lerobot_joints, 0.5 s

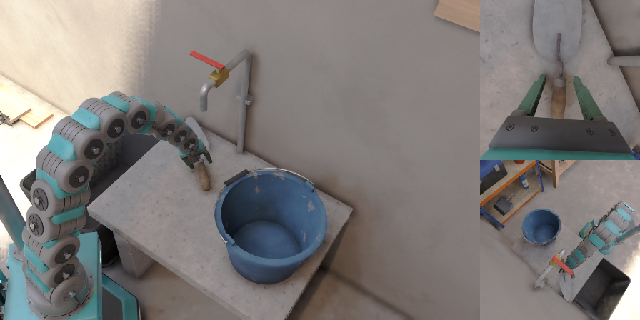R joints -38 9 -3 27 16 8 117, 503 391 28, 28 26 -92, 96 -1 29, 56. Torso joints 188. Camera 371 -659 1298, 16 63 -76, 98 -19 5
{"j1.pos": -37.9, "j2.pos": 9.2, "j3.pos": -3.3, "j4.pos": 26.8, "j5.pos": 15.5, "j6.pos": 7.7, "j7.pos": 117.3, "grip.pos": 70, "t1.pos": 188.1}

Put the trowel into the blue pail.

{"j1.pos": -38.0, "j2.pos": 9.1, "j3.pos": -3.0, "j4.pos": 26.9, "j5.pos": 15.4, "j6.pos": 7.6, "j7.pos": 117.0, "grip.pos": 9, "t1.pos": 188.1}
